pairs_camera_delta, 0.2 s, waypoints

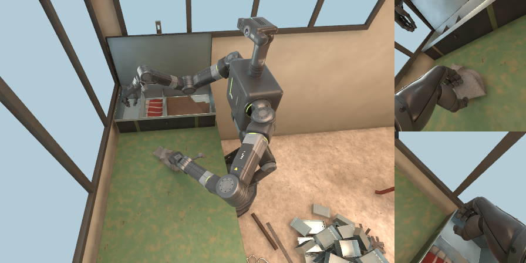R -396 -163 1266, -7 65 76, -95 19 -25, 17, tips 15 31 124, 21 63 125, 4 63 125, -13 63 122, -27 65 110. L -102 187 1226, -5 56 83, 51 73 -46, 39, tips 15 -21 124, 21 -74 125, 4 -75 125, -13 -76 122, -27 -78 109. Base. Camera 1933, 0 -64 -77

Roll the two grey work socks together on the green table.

R: position x=+0 y=+0 z=+0 grip=-1 thumb thumb_x=+0 thumb_y=+0 thumb_z=+0 index index_x=+0 index_y=+0 index_z=+0 middle middle_x=+0 middle_y=+1 middle_z=+0 ring ring_x=+0 ring_y=+0 ring_z=+0 little little_x=+0 little_y=+0 little_z=+0 | L: position x=+1 y=+15 z=+14 rotation rx=+2.0 ry=-0.2 rz=+2.1 grip=+1 thumb thumb_x=+0 thumb_y=+2 thumb_z=+0 index index_x=+0 index_y=-1 index_z=+0 middle middle_x=+0 middle_y=+0 middle_z=+1 ring ring_x=+0 ring_y=+0 ring_z=+0 little little_x=+0 little_y=+0 little_z=+0 | base forward=+0 left=+0 turn_left=+0.0
